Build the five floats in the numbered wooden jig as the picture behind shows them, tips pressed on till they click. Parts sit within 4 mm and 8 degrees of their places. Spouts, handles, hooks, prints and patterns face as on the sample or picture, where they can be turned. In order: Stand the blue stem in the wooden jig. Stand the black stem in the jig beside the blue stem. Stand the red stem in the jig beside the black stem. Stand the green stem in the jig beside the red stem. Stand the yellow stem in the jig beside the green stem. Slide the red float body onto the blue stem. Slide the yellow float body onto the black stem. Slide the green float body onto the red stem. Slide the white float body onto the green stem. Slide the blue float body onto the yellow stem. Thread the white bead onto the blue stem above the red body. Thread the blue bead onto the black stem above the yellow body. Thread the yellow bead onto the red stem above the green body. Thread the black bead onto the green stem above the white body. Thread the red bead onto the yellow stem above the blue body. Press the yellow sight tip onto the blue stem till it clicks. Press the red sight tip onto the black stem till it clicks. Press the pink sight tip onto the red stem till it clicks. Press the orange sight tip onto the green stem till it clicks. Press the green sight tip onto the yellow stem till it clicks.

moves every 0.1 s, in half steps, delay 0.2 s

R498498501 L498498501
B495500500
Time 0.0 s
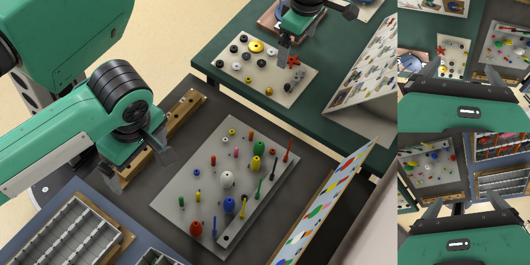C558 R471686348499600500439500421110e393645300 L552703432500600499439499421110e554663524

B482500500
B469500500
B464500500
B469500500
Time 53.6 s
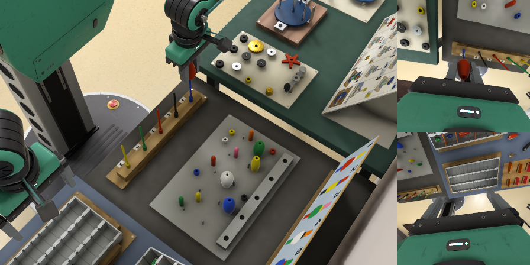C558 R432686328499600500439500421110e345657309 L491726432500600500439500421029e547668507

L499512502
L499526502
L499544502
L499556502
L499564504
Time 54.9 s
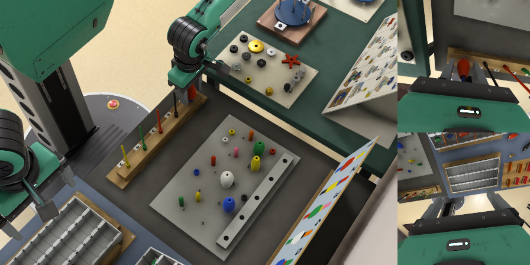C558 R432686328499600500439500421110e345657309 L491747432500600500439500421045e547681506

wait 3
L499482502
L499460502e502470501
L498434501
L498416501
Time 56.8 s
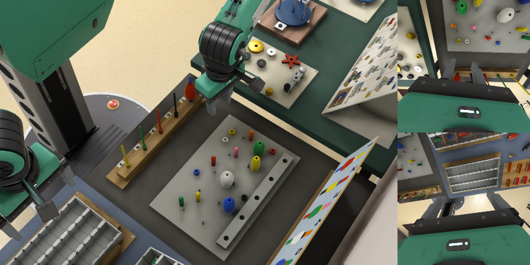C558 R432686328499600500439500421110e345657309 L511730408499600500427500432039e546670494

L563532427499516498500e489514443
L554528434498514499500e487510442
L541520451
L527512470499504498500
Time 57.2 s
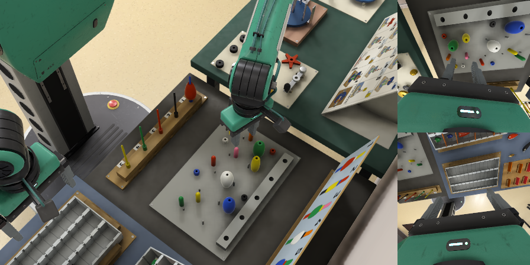C558 R432686328499600500439500421110e345657309 L525737391500600500418500442039e544675482

L512506487
hold
hold
hold
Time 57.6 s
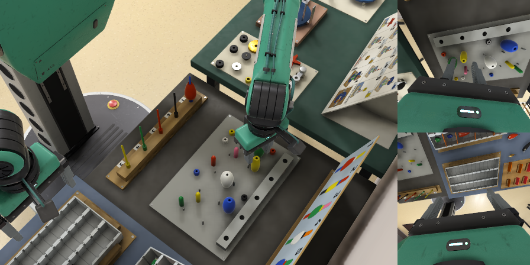C558 R432686328499600500439500421110e345657309 L531740383500600500416500446039e543676476

L501512502
L501528502
L499542502
L499548502
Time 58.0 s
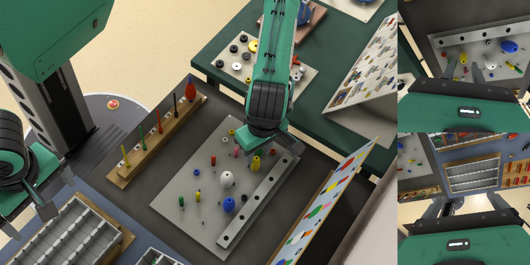C558 R432686328499600500439500421110e345657309 L531741383500600500416500446039e543677476

L499544502
L499530502
L499514502
L499504502
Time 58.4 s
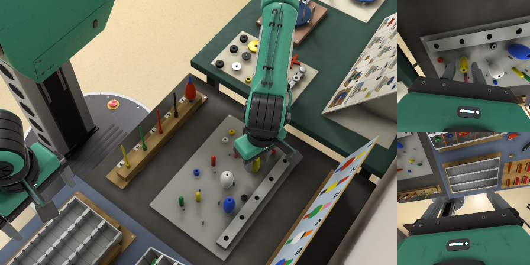C558 R432686328499600501439500421110e345657309 L531751383500600500416500446039e542682475

hold
L499498502500500500461
hold
hold
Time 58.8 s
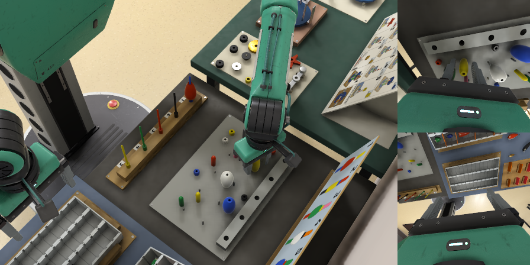C558 R432686328499600500439500421110e345657309 L531753383500600500416500446039e542683475

hold
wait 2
L499482502
L496462505
L485448515500496500500e504470507
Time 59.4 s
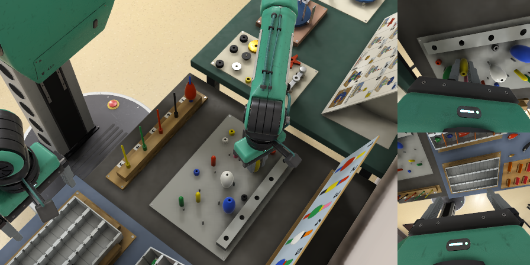C558 R432686328499600500439500421110e345657309 L531753383500600500416500446019e542683475

L469444527500494500500
L447440541500490500500
L430442555499486502500
L423444559499482502500e509472534
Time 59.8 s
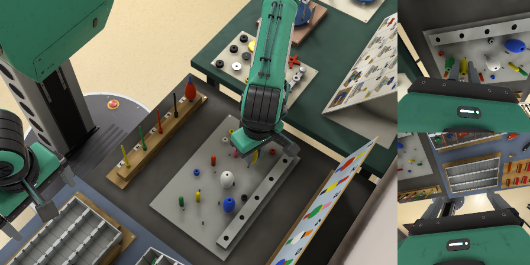C558 R432686328499600501439500421110e345656309 L528744385501600500417500444019e543678477

L420448562502480501500
L418448562502480501500
L418448562499482502500
L417448564499482502500
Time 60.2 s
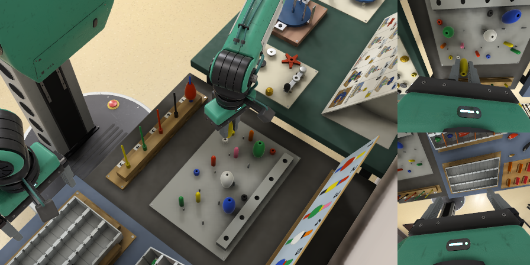C558 R432686328499600501439500421110e345657309 L512732398500600500425500434019e545672485

L417450564501482502500e499466510
L423452559502484501500e499466504
L431458553502488501500e498472499
L447470539501492502500
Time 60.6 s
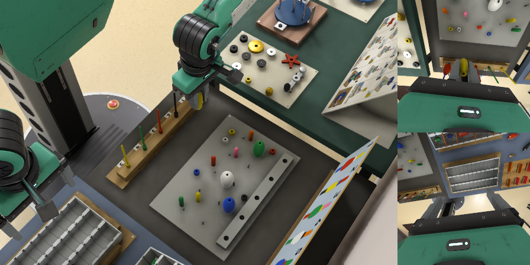C558 R432686328499600501439500421110e345657309 L495721411500600499434499425019e545666489

L466480525
L483488514
L494496507500500500500
hold
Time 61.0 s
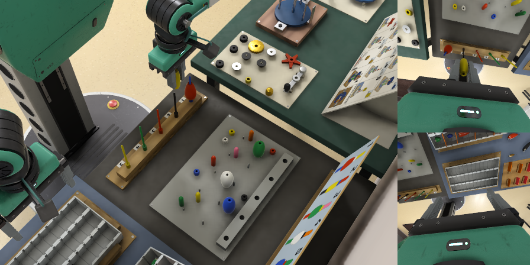C558 R432686328499600501439500421110e345656309 L483715419500600500439500421019e545661489

hold
L499510504
L497522503
L497528503
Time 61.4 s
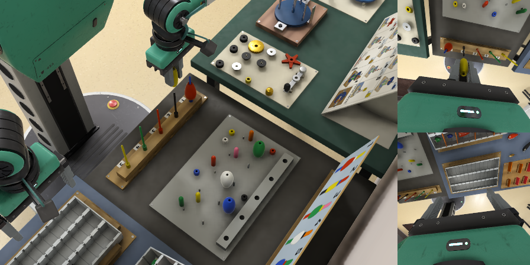C558 R432686328499600501439500421110e345656309 L483715420500600500439500421019e545661488

L497528503
L499526502
L499520502
L499510502
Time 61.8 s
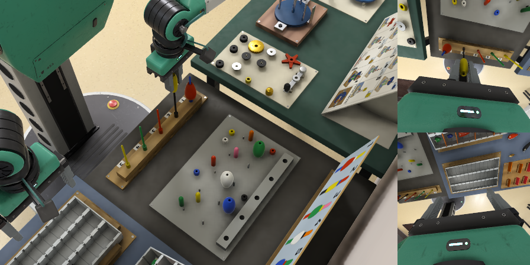C558 R432686328499600500439500421110e345656309 L482721420499600500439500421019e545664488

hold
hold
L499510504
L499526504
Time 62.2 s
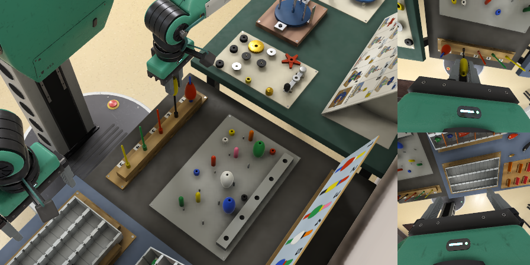C558 R432686328499600500439500421110e345656309 L482723420500600500439500421019e545666488

L499544502
L499558502
L499564502
L499560502e497532495
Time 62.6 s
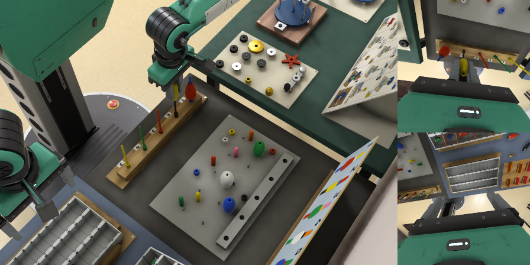C558 R432686328499600500439500421110e345656309 L482730420499600500439500421019e545670488

L499550502
L499536504498500499516
L499518502
L499506502
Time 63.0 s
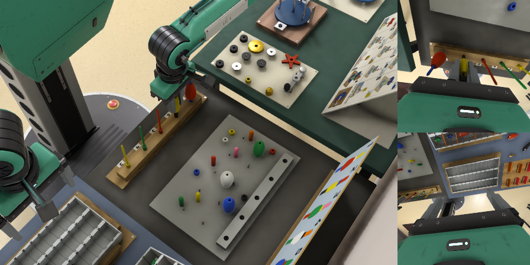C558 R432686328499600500439500421110e345656309 L482742420500600500439500421020e545677487

hold
hold
hold
hold
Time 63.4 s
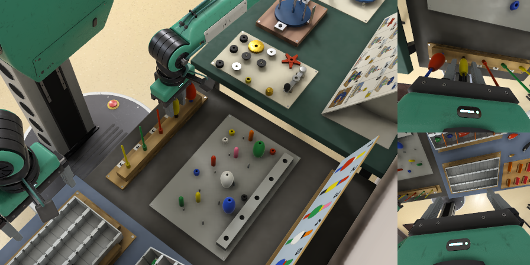C558 R432686328499600501439500421110e345656309 L482744420500600500439500421035e545679487

L501482502
L501464502
L499440502
L499426502
L499424502
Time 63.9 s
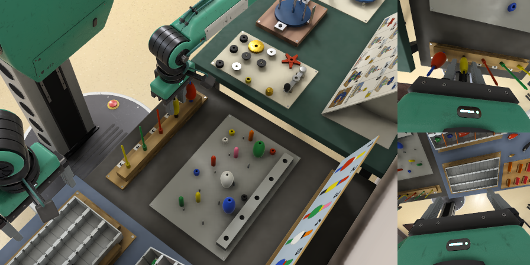C558 R432686328499600501439500421110e345656309 L482741420500600500439500421035e545677487

L502434501
L516458494e498468506
L535478487500500500512e501486513
L557498475e502504515
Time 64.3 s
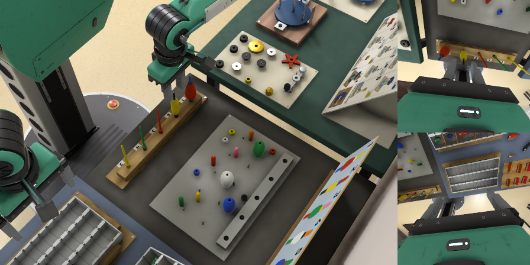C558 R432686328499600500439500421110e345656309 L482726420500600500439500421035e546668488

L575516465e502510515
L582528461e500518506
L584530460
L586532460
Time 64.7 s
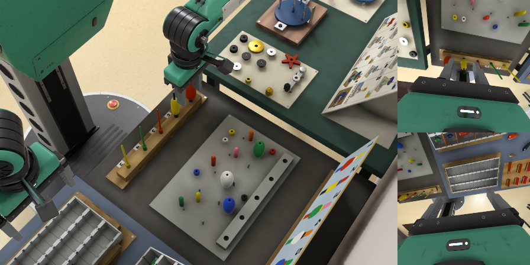C558 R432686328499600500439500421110e345656309 L494725414500600500439500421047e546667491

L588536461
L589534459
L584534460
L578532460e496514476
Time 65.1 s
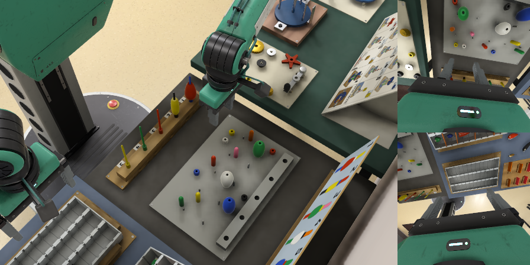C558 R432686328499600500439500421110e345656309 L513732404499600500439499421047e546672492

L568528466e496508476
L550518477
L531510486
L514504494
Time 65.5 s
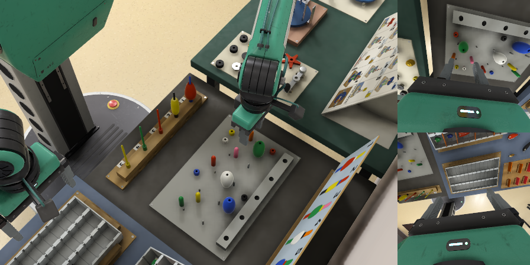C558 R432686328499600500439500421110e345656309 L529739396499600500439499421047e545675488

hold
hold
hold
L499512502
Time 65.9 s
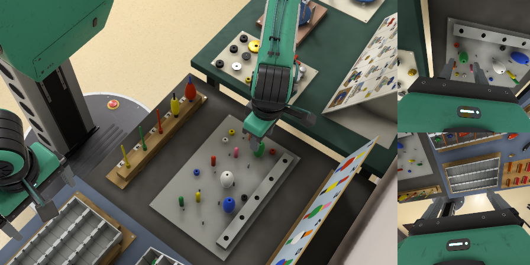C558 R432686328499600500439500421110e345656309 L534740394500600499439499421047e545676486

L499528502
L499542502
L499548502
L499544502
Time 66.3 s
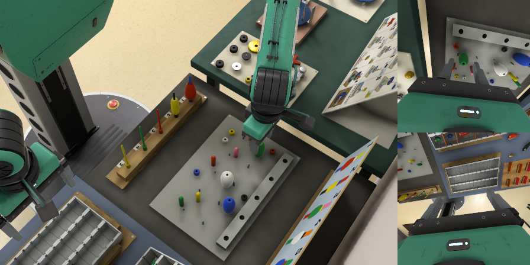C558 R432686328499600500439500421110e345656309 L534744393500600499439499421047e545678486

L499532502
L499516502
L499504502
hold
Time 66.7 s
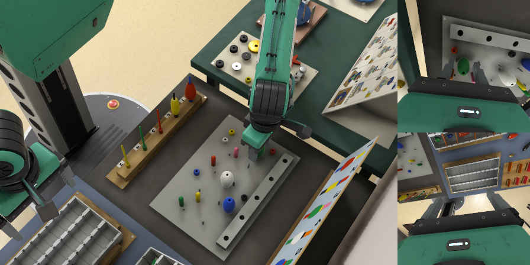C558 R432686328499600500439500421110e345656309 L534753393500600500439499421047e545682485

L499498504500498500460
L499498502500498500460
L499498502500500500460
hold
hold
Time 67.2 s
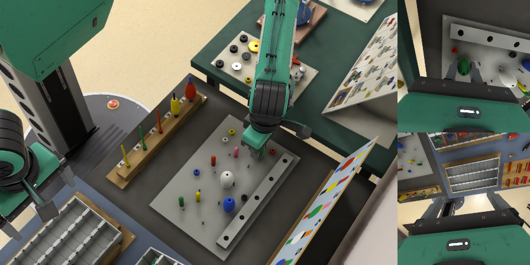C558 R432686328499600500439500421110e345656309 L534753393500600500440500420028e545683485

hold
L499482502
L493462504e502480501
L473440507e503466503
L451430513
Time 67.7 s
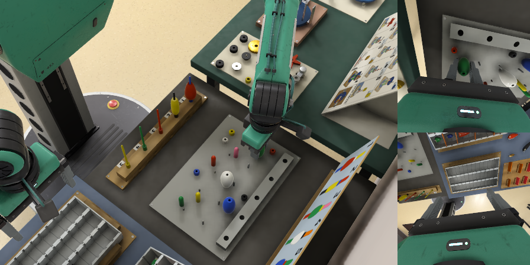C558 R432686328499600500439500421110e345656309 L534752393500600500440500420027e545682485

L429432517
L413440521
L404446522
Re504500499 L400450523e497472482
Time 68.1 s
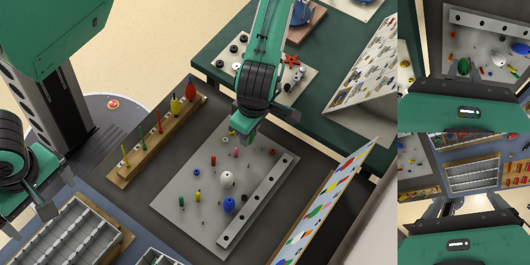C558 R432686328499600500439500421110e345656309 L524739396500600499440500420027e545675486

L400452523
L402454524
L402454524
L402454522
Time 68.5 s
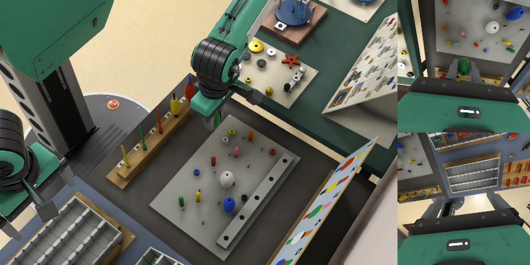C558 R432686328499600501439500421110e345656309 L503728400500600499440500420027e545670484

L407454521e486468456
L417462520
L439470516
L459480511
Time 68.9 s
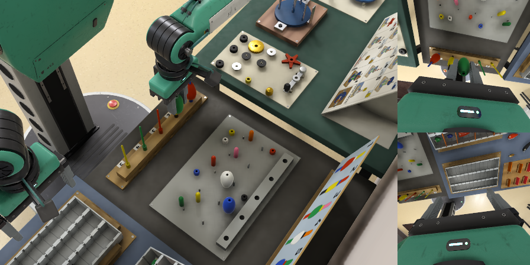C558 R432686328499600501439500421110e345656309 L482719405500600500440500420027e542664476

L481490507
hold
hold
L499510504
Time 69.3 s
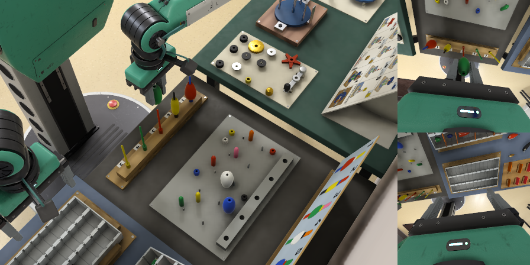C558 R432686328499600501439500421110e345656309 L473714407500600500440500420027e541660471

L497522503
L497530503
L499530504
L499526504
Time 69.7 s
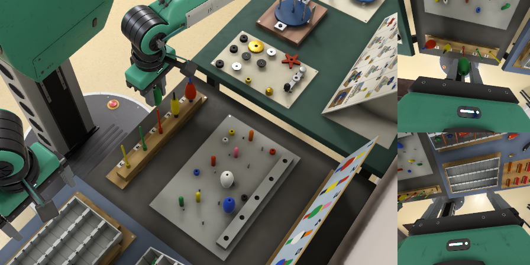C558 R432686328499600500439500421110e345656309 L473717407500600500440500420027e541662471

L501520502
L499510502
hold
hold
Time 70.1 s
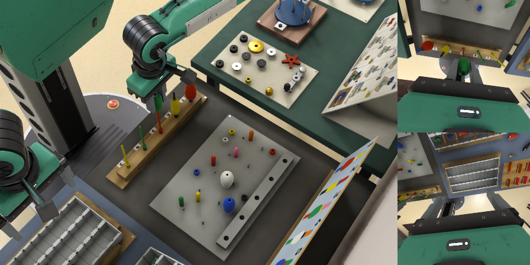C558 R432686328499600500439500421110e345656309 L473722407500600500440500420027e541665470

hold
L501512502
L501526502
L499544502
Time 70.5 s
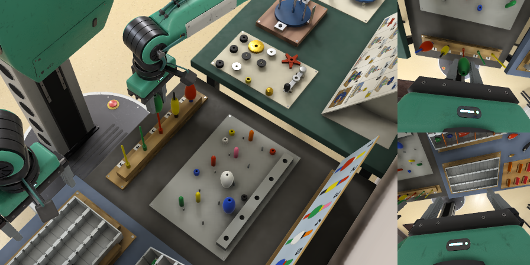C558 R432686328499600500439500421110e345656309 L473723407500600500440500420027e541666470

L499556504
L499564504
L499562502500500500500e497532495
L499550502
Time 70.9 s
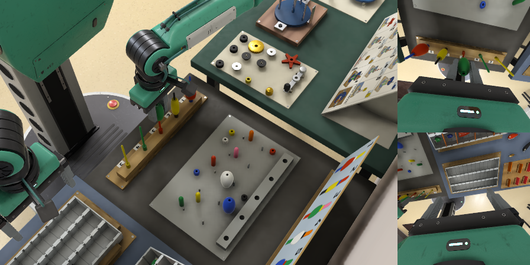C558 R432686328499600501439500421110e345656309 L473734407500600500440500420027e541671470

L499534502500500500516
L499518504
L499506502
hold
